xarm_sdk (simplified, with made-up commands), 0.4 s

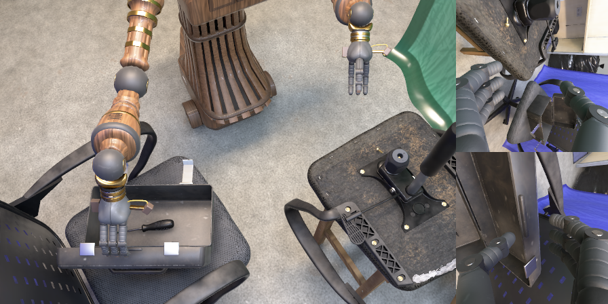R 769 -606 871, 50 -27 -82, 75 -34 57, 47, tips 0 -33 145, 23 32 147, 0 32 147, -23 32 146. L 577 233 788, 77 -38 -51, 36 -39 85, 79, tips 0 49 145, 23 -48 146, 0 -48 147, -23 -48 147. Camera 1211 -433 2043, -43 14 -89, 40 91 -5
right.set_servo_cartesian([769.2, -605.7, 871.1, 145.4, 1.8, 64.4])
right.set_gripper_position(316)
right.move_thumb(0.0, -32.9, 144.8)
right.move_index(23.0, 31.6, 146.9)
right.move_middle(0.0, 31.7, 146.6)
right.move_ring(-23.0, 31.5, 146.5)
left.set_servo_cartesian([576.5, 232.6, 787.6, 120.9, -9.2, 58.3])
left.set_gripper_position(534)
left.move_thumb(0.0, 49.1, 144.8)
left.move_index(23.0, -47.8, 146.3)
left.move_middle(0.0, -47.8, 146.8)
left.move_ring(-23.0, -47.7, 146.6)

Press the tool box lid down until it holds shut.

right.set_servo_cartesian([793.8, -616.5, 832.2, 145.3, 1.8, 64.5])
right.set_gripper_position(504)
right.move_thumb(0.0, -46.6, 144.7)
right.move_index(23.0, 44.9, 146.8)
right.move_middle(0.0, 45.0, 146.5)
right.move_ring(-23.0, 45.1, 146.4)
left.set_servo_cartesian([576.6, 232.6, 787.5, 120.9, -9.2, 58.3])
left.set_gripper_position(539)
left.move_thumb(0.0, 49.6, 144.8)
